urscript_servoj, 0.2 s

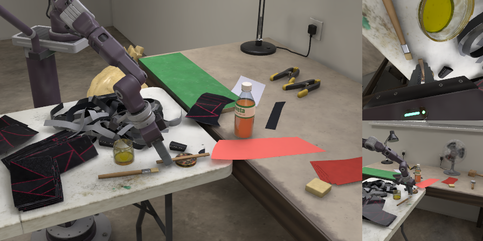R joints 53 83 41 59 -26 39 -63, 595 -288 20, 33 24 -91, -59 81 0, 11. Camera 1018 -1301 742, -31 82 -48, 94 35 0
servoj([0.9185, 1.4511, 0.7092, 1.0376, -0.4615, 0.6866, -1.1051])
rq_move(229)

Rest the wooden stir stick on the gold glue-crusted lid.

servoj([0.9175, 1.4501, 0.7077, 1.0387, -0.4615, 0.6855, -1.1034])
rq_move(185)
